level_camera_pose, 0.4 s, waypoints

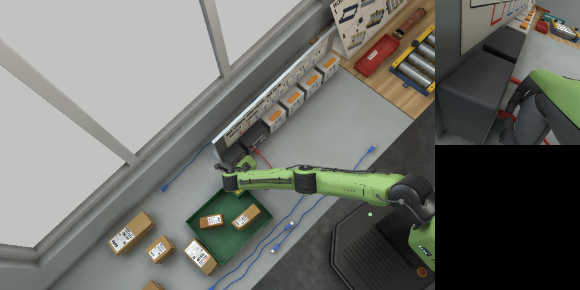R -127 1594 471, -18 97 18, 75 1 67, 0, tips 16 35 106, 19 55 109, 7 45 63, -10 43 56. Base. Camera 1621, -14 93 33, 99 15 0
R468899368482597518575501567000t500500500i500500500m500500500r500500500 B500500500

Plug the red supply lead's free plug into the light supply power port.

R468899368482597518574502567002t500498500i500502500
